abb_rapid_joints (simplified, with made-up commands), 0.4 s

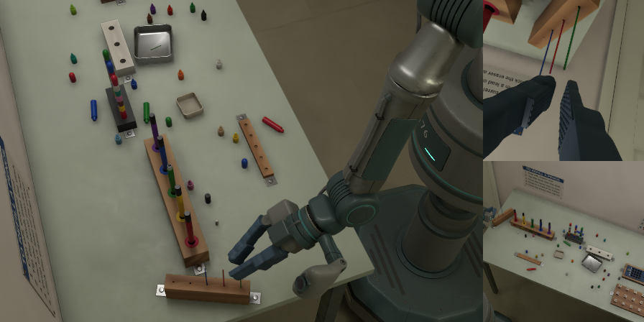R joints -28 45 116 30 -39 -11, 656 242 156, 83 8 -56, -10 100 0, 11. Torso joints 235. Base. Camera 755 701 1217, -13 -54 -83, -97 24 -1
MoveAbsJ [-27.9,45.2,116.1,29.9,-39.4,-11.1], v10, fine, tool0;
g_MoveTo 10.9;
Set_torso [234.8];
Set_base [0.0,0.0,0.0];

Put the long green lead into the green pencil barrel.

MoveAbsJ [-27.7,45.5,116.1,29.5,-39.7,-10.8], v10, fine, tool0;
Set_base [0.1,-0.1,0.0];
